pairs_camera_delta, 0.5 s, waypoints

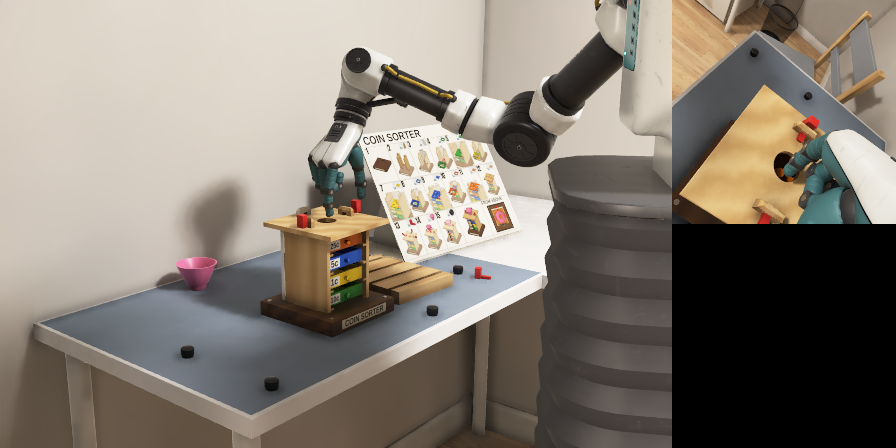R 16 -42 1472, 12 92 37, -64 36 -68, 50, tips 15 2 125, 15 91 126, 6 43 74, -10 40 66, -21 39 60. Base. Camera 516, -1 -97 -24

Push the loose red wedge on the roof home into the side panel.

position x=+0 y=+18 z=+5 rotation rx=+0.4 ry=+0.0 rz=-0.2 thumb thumb_x=+0 thumb_y=+0 thumb_z=+0 index index_x=+0 index_y=+0 index_z=+0 middle middle_x=+0 middle_y=+0 middle_z=-1 ring ring_x=+0 ring_y=+0 ring_z=+0 little little_x=+0 little_y=+0 little_z=+0 | base forward=+0 left=+0 turn_left=+0.0
